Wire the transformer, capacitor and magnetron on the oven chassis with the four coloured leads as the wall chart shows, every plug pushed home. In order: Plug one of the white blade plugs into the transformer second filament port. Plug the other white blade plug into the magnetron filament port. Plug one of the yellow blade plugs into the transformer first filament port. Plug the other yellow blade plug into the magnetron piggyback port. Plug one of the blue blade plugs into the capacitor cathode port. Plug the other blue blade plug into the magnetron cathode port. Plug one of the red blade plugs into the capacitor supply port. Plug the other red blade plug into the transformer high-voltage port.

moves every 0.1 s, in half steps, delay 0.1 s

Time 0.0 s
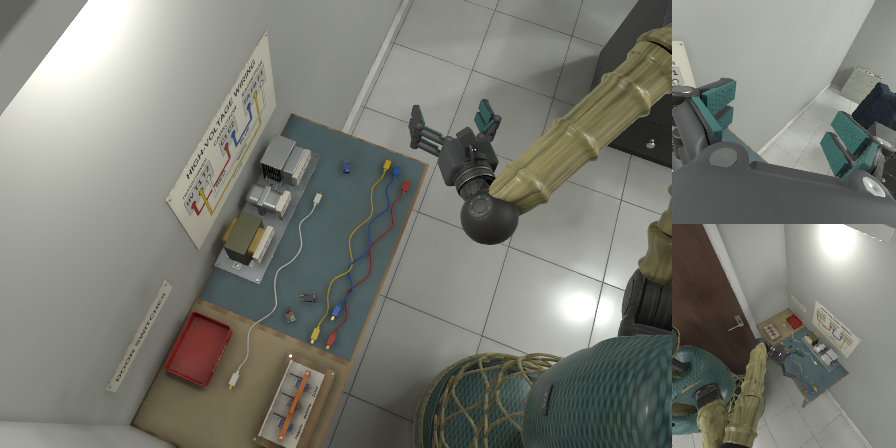C568 R550700384484521596599505515112e649640393

hold
R493510491498498499500
R485526479494492498500
R469548462488486498500
R456570447484480496500
R447584439481478493500
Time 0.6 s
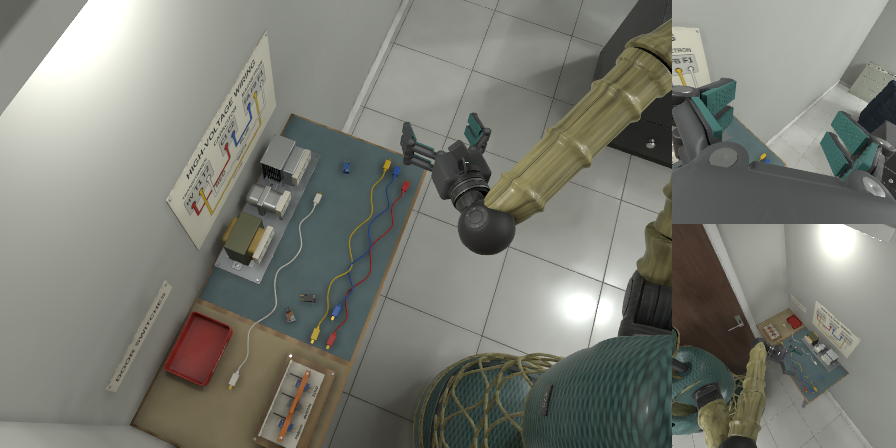C568 R545707378478528594597504522112e645641393

R444586435481476493500
R444586433482474491500
R447586432480474490500
R446588434480474490500
R446588434481474488500
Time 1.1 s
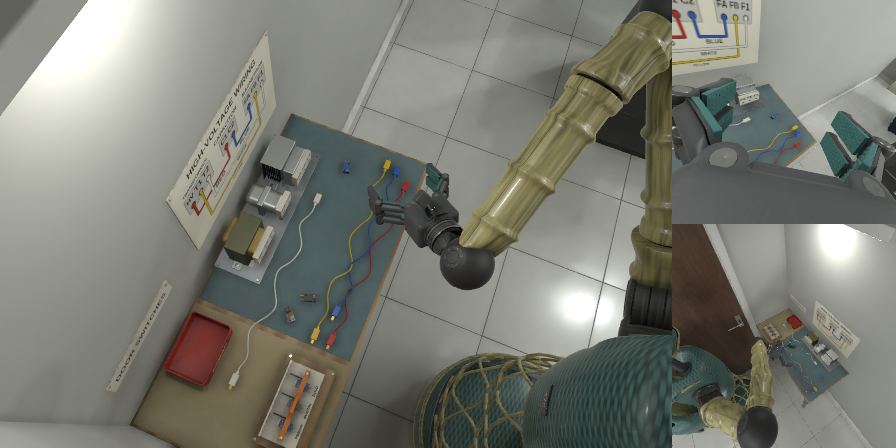C568 R530731360461545581591502542112e624644392

R447586437482476486500
R447582437484476487500
R456568447487478490500
R468550460490482494500
R482530474491488495500
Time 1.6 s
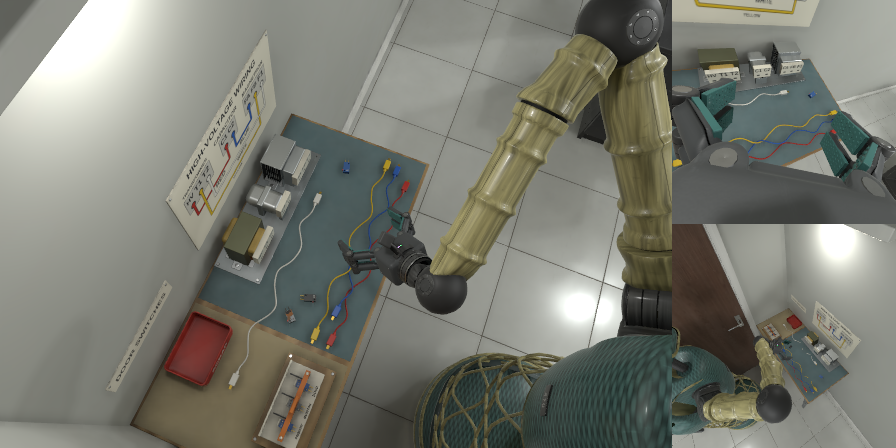C568 R517753344452559565580500560112e604652391

R491516486
R494508493
hold
hold
hold
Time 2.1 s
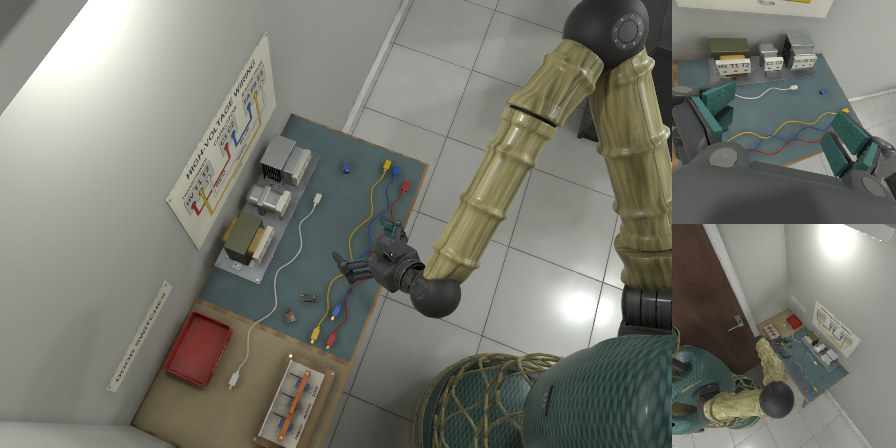C568 R515756342451562561578500563112e600654391

R491508512500508500460
R482520525502520501460
R469536542502532501460e446528485
R459546555504542501460
R455552562504548501474
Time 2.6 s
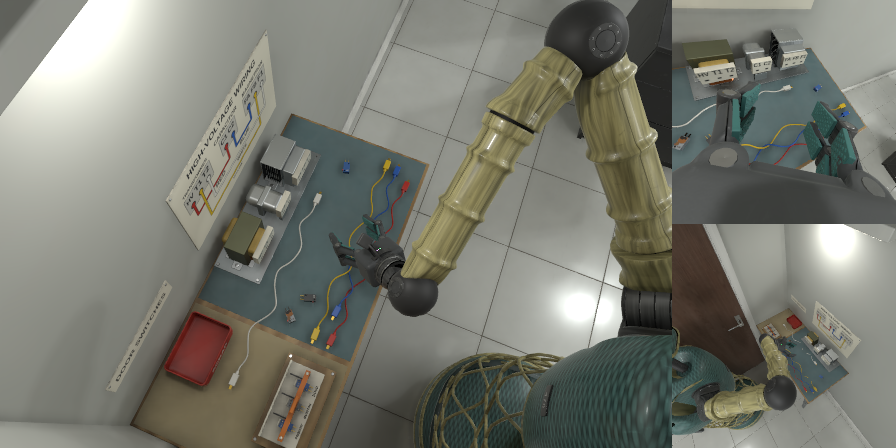C568 R509763350466561571590500544056e590659388

R455552562506550502500
R455552560506550502500
R455552560504550500500
R455552562504550500500
R455552560506548500500
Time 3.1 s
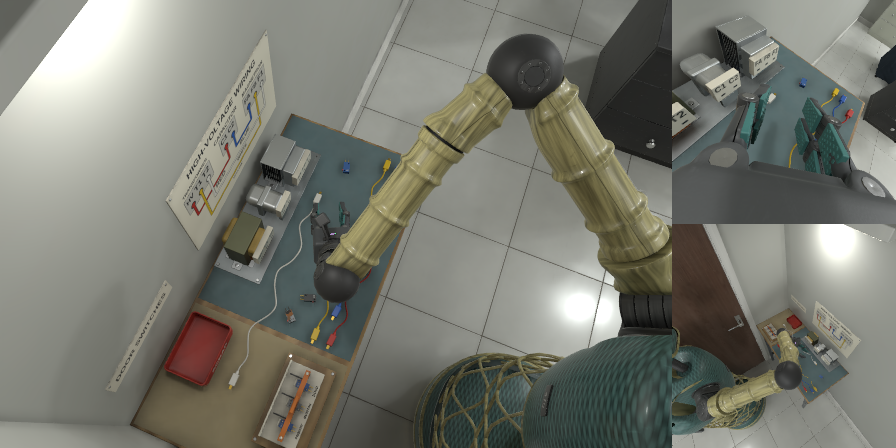C568 R497778368503557582600499497044e570673382

R459552557506546500500
R463550552504542500500e445544466
R477544543504528500500e459526467
R493534529504512500500e477522487
R502522518
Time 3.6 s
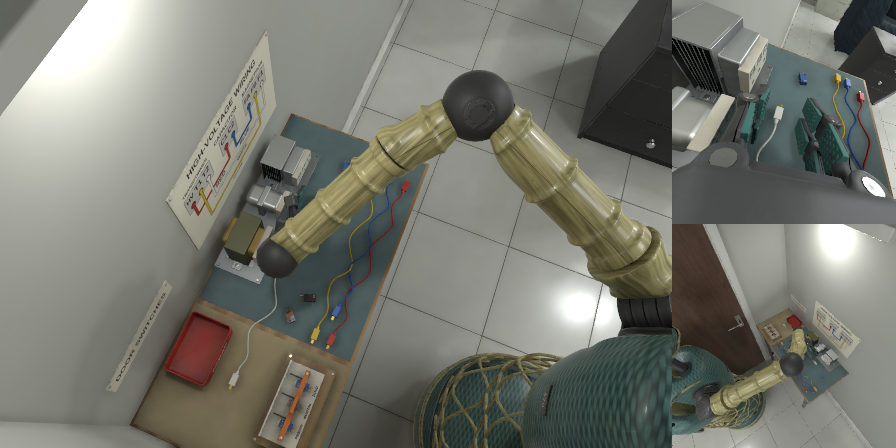C568 R489790380529554579594499466044e559684376

R503512510502500501500
R501504503
hold
hold
hold
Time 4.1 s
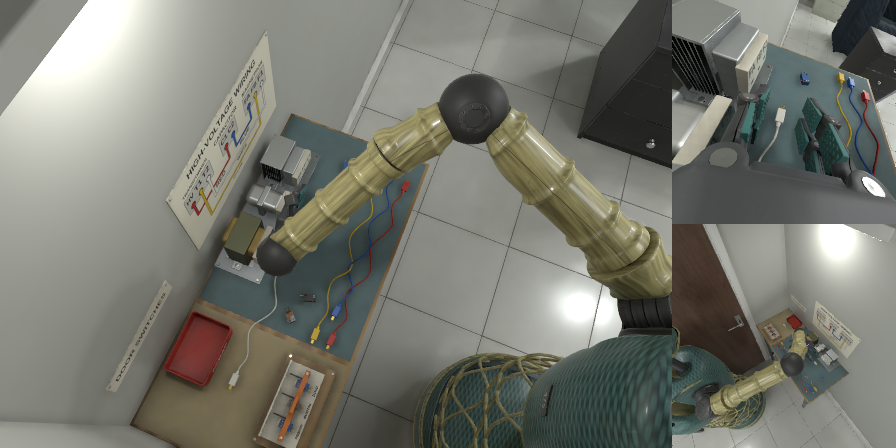C568 R489792382529553580594500466044e557686377

R505516508500502500484
R509532516503506499500
R510536519505506498500
R507530516
R505518508503502499500
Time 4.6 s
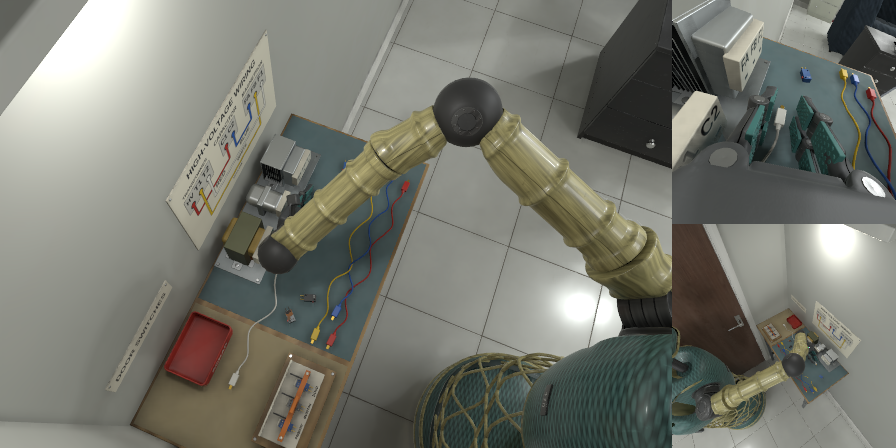C568 R491799385532551580593500463028e556690377

R505508504
R503506503500502500500
hold
hold
R503506503500500500490
